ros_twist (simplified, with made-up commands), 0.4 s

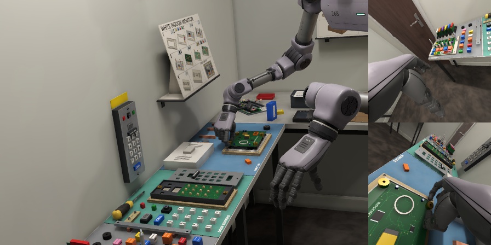R 368 -396 29, 0 0 -100, 79 61 0, 14, tips 14 26 108, 23 65 109, 5 45 63, -12 42 56, -28 40 51. L 593 424 223, 0 0 -100, -100 0 0, 96, tips 15 12 123, 26 -105 124, 5 -106 125, -16 -106 122, -40 -102 103. Base. Camera 1113 1197 706, -31 -90 -30, -93 36 -11

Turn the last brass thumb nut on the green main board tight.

right_twist: {linear: {x: 0.001, y: 0.000, z: 0.002}, angular: {x: 0.00, y: -0.02, z: 0.28}}
right_gripper: {position: 0.011}
right_thumb: {thumb_x: 0.003, thumb_y: 0.006, thumb_z: 0.000}
right_index: {index_x: 0.001, index_y: -0.003, index_z: 0.003}
right_middle: {middle_x: 0.000, middle_y: -0.001, middle_z: 0.017}
right_ring: {ring_x: 0.000, ring_y: -0.005, ring_z: 0.019}
right_little: {little_x: 0.002, little_y: -0.004, little_z: 0.017}
left_twist: {linear: {x: 0.000, y: 0.000, z: 0.000}, angular: {x: 0.00, y: 0.00, z: 0.00}}
left_gripper: {position: 0.096}
left_thumb: {thumb_x: 0.000, thumb_y: 0.000, thumb_z: 0.000}
left_index: {index_x: 0.000, index_y: 0.000, index_z: 0.000}
left_middle: {middle_x: 0.000, middle_y: 0.000, middle_z: 0.000}
left_ring: {ring_x: 0.000, ring_y: 0.000, ring_z: 0.000}
left_little: {little_x: 0.000, little_y: 0.000, little_z: 0.000}
cmd_vel: {linear: {x: 0.000, y: 0.000}, angular: {z: 0.000}}
